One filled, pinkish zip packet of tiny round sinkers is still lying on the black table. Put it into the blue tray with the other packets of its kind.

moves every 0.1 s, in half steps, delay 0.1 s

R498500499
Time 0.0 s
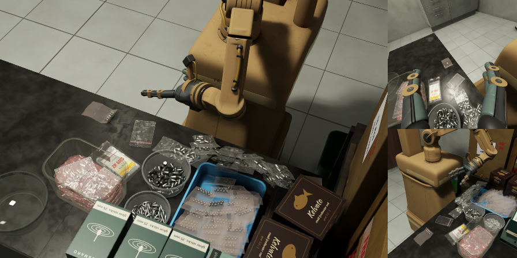C551 R485718461438543566576513563106t500437622i510562623m490562623e525655461

R483518508502496499500t500506500i500494500m500494500
R457544520505490495500t500511500i500489500m500489500
R438564531506484491500t500510503i500492502m500492502
R431572535505480489500t500499499i500501499m500501499
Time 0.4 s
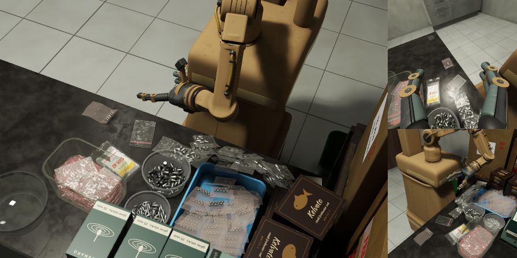C551 R477726465435542563572508568094t500446623i510553624m490553624e520659460

R430576537506480487500t500500499i500498499m500498499
R430578539504478486500i500498499m500498499
R430578543502476486500t500503499
R434578545502476486500t500513502i500491502m500491502
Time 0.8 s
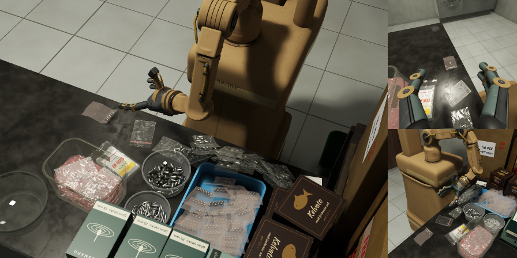C551 R462743474431547555561499579092t500446622i510552623m490552623e509667461

R436578547502476486500t500526501i500480502m500480502
R436578547500476484500t500502500i500498500m500498500
R445574543498476483500t500491498i500507498m500507498
R455568538498478485500
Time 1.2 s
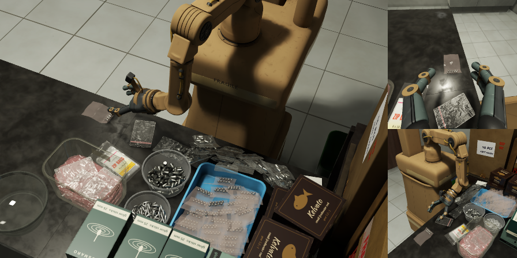C551 R450758483428553545549492587069t500459624i510542625m490542625e499674465

R470548525499484489500
hold
R498504501i500501500m500501500
hold
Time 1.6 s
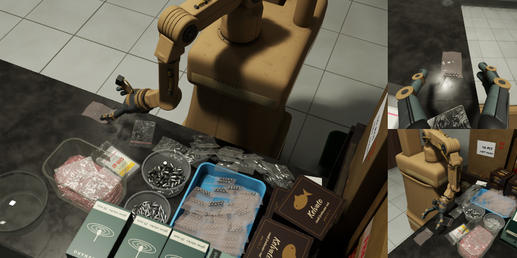C551 R445766487428558538540490591089t500448622i510552623m490552623e491680471

Rt500501500i500499500m500499500
R491514504500498500500t500506500i500495500m500495500
R481536509500496500500
R477552510t500504500i500495500m500495500
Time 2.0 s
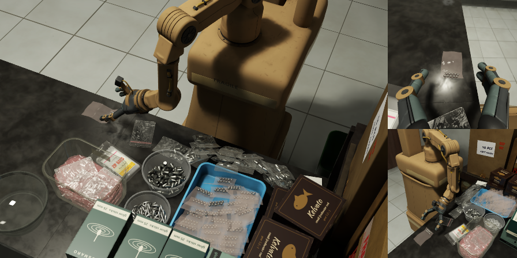C551 R443769488427558537539490592082t500452622i510548623m490548623e490684472

R481560509499496498500i500495500m500495500
R488552505t500501500i500495500m500495500
R495534503t500502500i500495500m500495500
R498518499t500503500i500495500m500495500
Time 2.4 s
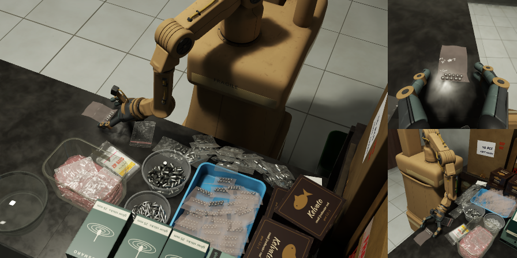C551 R440780489427558536538490592075t500454622i510543623m490543623e489695475

Rt500503500i500495500m500495500
R500504500500500500500t500504500i500495500m500495500
Rt500504500i500495500m500495500
Rt500505500i500495500m500495500
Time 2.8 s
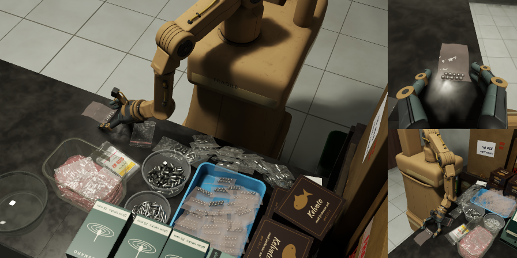C551 R440781489427558536538491592068t500456622i510537623m490539623e489695476

Rt500505500i500495500
Rt500506500i500495500m500495500
Ri500495500m500495500
Rt500505500i500495500
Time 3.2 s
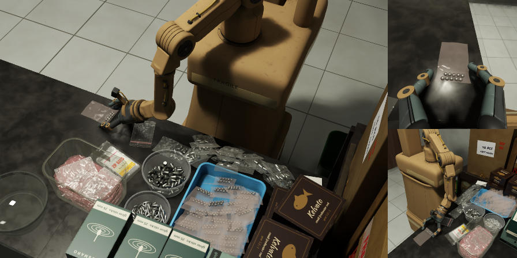C551 R440781489427558536538490592060t500460622i510532623m490538623e489695476

Ri500495500m500495500
Rt500505500i500495500m500499500
Rt500505500i500495500
Rt500505500i500495500
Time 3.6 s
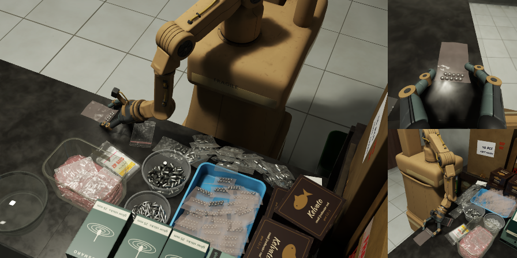C551 R440781489427558536537490592054t500464622i510526623m490538623e489695476

Rt500505500i500495500
Rt500505500i500495500
Rt500505500i500495500
Rt500505500i500495500
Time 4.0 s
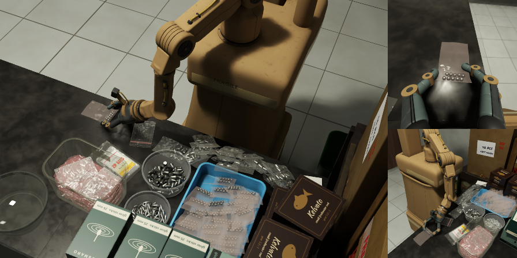C551 R440781489427558536537490592046t500470622i510521623m490538623e489695476

Rt500505500i500495500
Rt500504500i500495500
Rt500504500i500495500
Rt500504500i500495500
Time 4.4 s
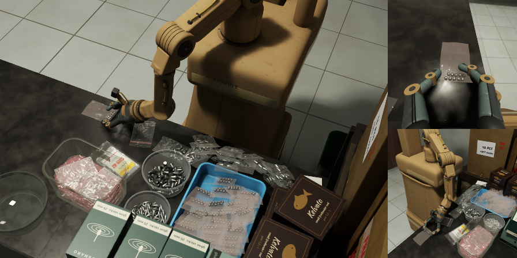C551 R440781489427558536537490592038t500474622i510515623m490538623e489695476

Rt500504500i500495500
Rt500504500i500495500
Rt500504500i500495500
Rt500504500i500495500
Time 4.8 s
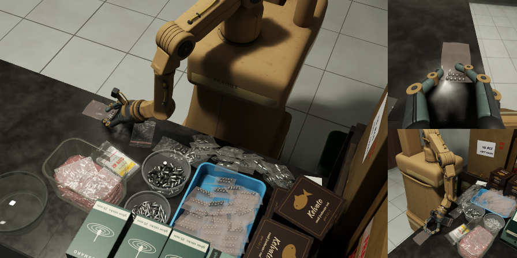C551 R440781489427558536537490592031t500478622i510510623m490538623e489695476

Rt500505500i500495500
Rt500505500i500495500
Rt500505500i500495500
Rt500505500i500495500
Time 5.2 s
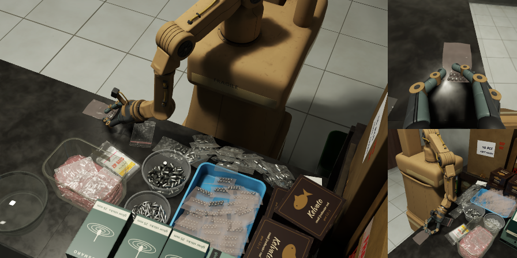C551 R440781489427558536537490592024t500483622i510504623m490538623e489695476

Rt500505500i500495500
Rt500505500i500496500
Rt500505500
Rt500506500
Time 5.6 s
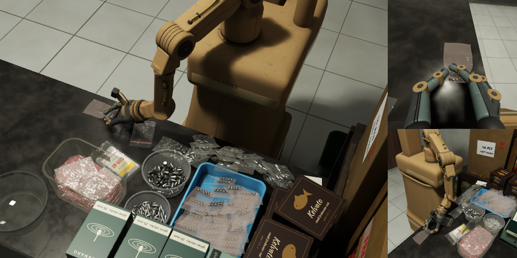C551 R440781489427558536537490592017t500488623i510500623m490538623e489695476

Rt500506500
Rt500506500
Rt500506499
Rt500507499
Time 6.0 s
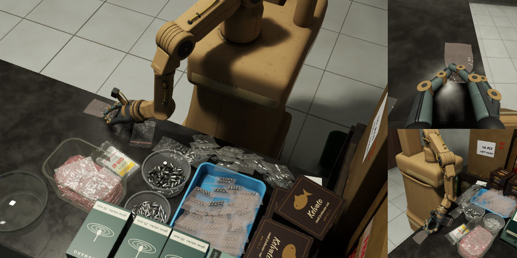C551 R440781489427558536537490592012t500493623i510500624m490538623e489695476

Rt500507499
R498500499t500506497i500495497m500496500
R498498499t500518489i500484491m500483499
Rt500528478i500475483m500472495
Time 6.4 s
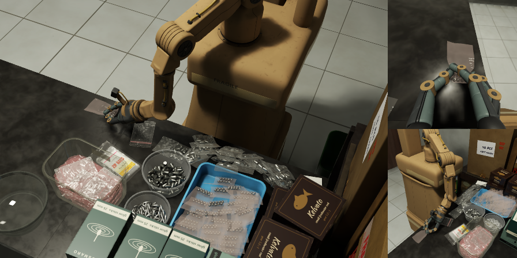C551 R440780489427558536537490592006t500498622i510500624m490535623e489695476

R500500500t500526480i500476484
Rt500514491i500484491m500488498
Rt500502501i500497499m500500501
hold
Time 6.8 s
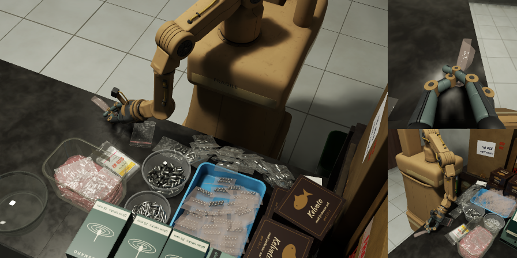C551 R440780489427558536538490592000t500511615i510492619m490521621e489695475

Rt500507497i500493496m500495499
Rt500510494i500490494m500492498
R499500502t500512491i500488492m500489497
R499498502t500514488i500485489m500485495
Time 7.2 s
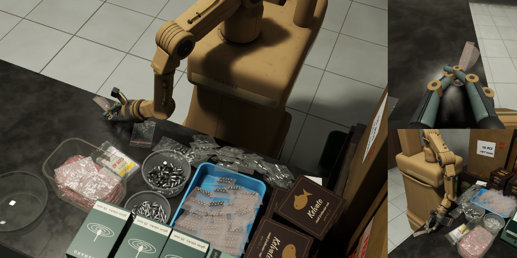C551 R440780489427558536538490592000t500511616i510492620m490522622e489695475

R498486501502500501500
R498470499506496502500t500509493i500490494m500490497
R504454493505492503500t500504497i500496498m500495499
R510440484505490503500
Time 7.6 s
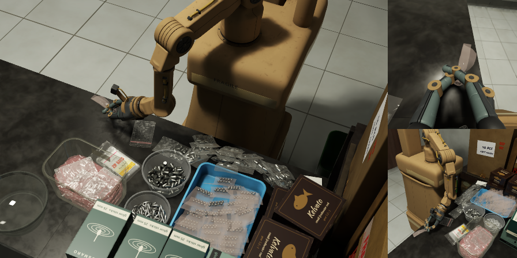C551 R440774489425556535535488593000t500512616i510491619m490522622e489689474

R513436476505488505500t500507495i500493495m500492498
R516440471503486505500t500509493i500489493m500489497
R512460478503490503500t500512490i500487491m500486496
R505484491t500514488i500485489m500483494
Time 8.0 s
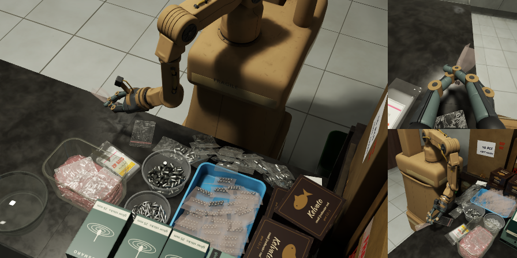C551 R444762484421553530527487595000t500513615i510491619m490522622e492678470

Rt500514487i500485488m500482493
Rt500509493i500489493m500487496
Rt500504498i500494497m500492498
Rt500501500i500497499m500495498
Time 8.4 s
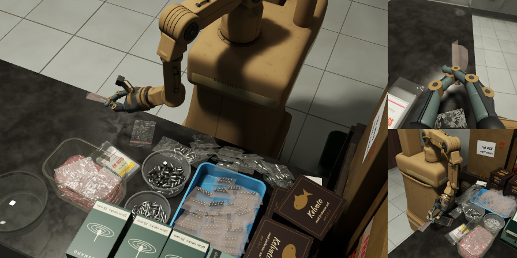C551 R444762483421553530527486595000t500514614i510490618m490523623e492678470

Rt500501500m500495498
R503494495500498500500
R517470474499490502500
R531446452499482504500
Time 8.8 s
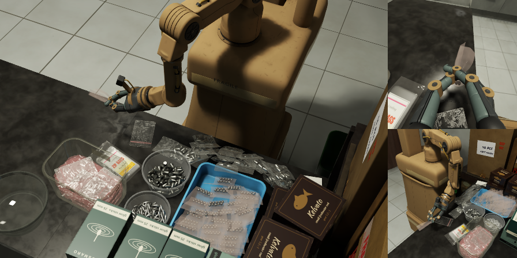C551 R445759481419553527524487596000t500513615i510492619m490523623e494676469

R540436436498476506500t500503498i500494496m500493498
R544440427500472506500t500506495i500491494m500491497
R548448422500470508500t500509493i500489493m500488496
R549458416498468508500t500512490i500487491m500485495
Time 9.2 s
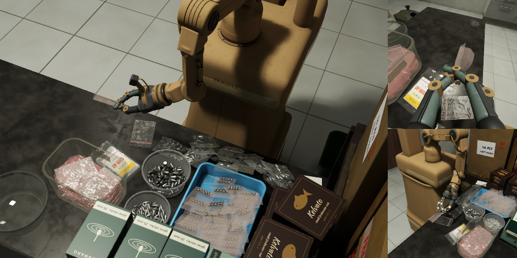C551 R455746465413549510505488599000t500512615i510490618m490522622e506665463

R549468412498468506500t500514488i500486490m500483494
R548478407498468506500t500516486i500484488m500480492
R550488406498466506500t500515486
R552496406499466504500i500485489
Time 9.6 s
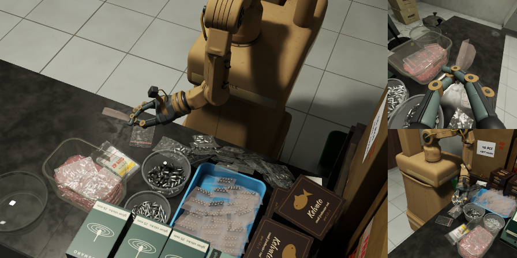C551 R466741445411545489482488598000t500514614i510488617m490523622e518662459

R554502407499466502500t500514487i500486489
R557506410499464502500
R562508415500462500500
R567510421501460498500i500487490
